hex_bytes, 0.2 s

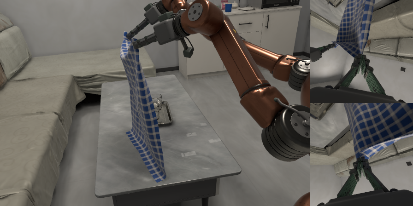R -126 229 1221, -79 57 23, -28 0 -96, 2. L -66 194 869, -71 36 61, -65 1 -76, 2. Camera 786, -3 43 90, 100 7 0

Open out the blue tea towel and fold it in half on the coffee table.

7FB80E7FE800800800FFC800800800800800800FF9
